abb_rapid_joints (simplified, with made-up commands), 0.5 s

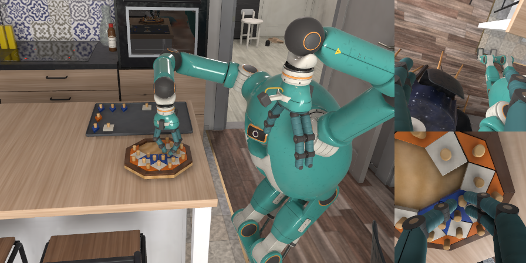R joints 122 51 -79 100 105 -87 -65, 475 -46 51, -3 3 -100, -78 62 4, 10, tips 0 -13 147, 12 13 147, -12 14 147. L joints 46 141 -2 88 139 -109 100, 336 425 321, 0 0 -100, 0 -100 0, 126, tips 0 75 145, 12 -74 147, -12 -74 147. Torso joints 396. Base. Camera 752 968 702, -31 -82 -48, -94 34 3
T_ROB_R: MoveAbsJ [121.5,50.6,-78.9,100.1,105.2,-87.4,-65.5], v10, fine, tool0;
T_ROB_R: g_MoveTo 9.7;
T_ROB_R: Set_thumb [0.0,-13.1,146.7];
T_ROB_R: Set_index [11.5,12.9,147.2];
T_ROB_R: Set_middle [-11.5,14.4,147.4];
T_ROB_L: MoveAbsJ [46.4,141.0,-2.3,88.4,139.5,-109.4,100.2], v10, fine, tool0;
T_ROB_L: g_MoveTo 126.1;
T_ROB_L: Set_thumb [0.0,75.1,145.4];
T_ROB_L: Set_index [11.5,-74.0,146.5];
T_ROB_L: Set_middle [-11.5,-74.1,146.5];
Set_torso [396.2];
Set_base [0.0,0.0,0.0];

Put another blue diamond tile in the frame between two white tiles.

T_ROB_R: MoveAbsJ [124.3,58.2,-78.9,101.0,108.8,-89.9,-65.0], v150, fine, tool0;
T_ROB_R: g_MoveTo 22.7;
T_ROB_R: Set_thumb [0.0,-20.2,146.1];
T_ROB_R: Set_index [11.5,19.6,146.7];
T_ROB_R: Set_middle [-11.5,19.6,146.4];
T_ROB_L: MoveAbsJ [46.5,141.3,-2.0,87.9,139.7,-109.8,100.1], v10, fine, tool0;
Set_torso [393.7];
Set_base [-0.1,-0.2,0.0];
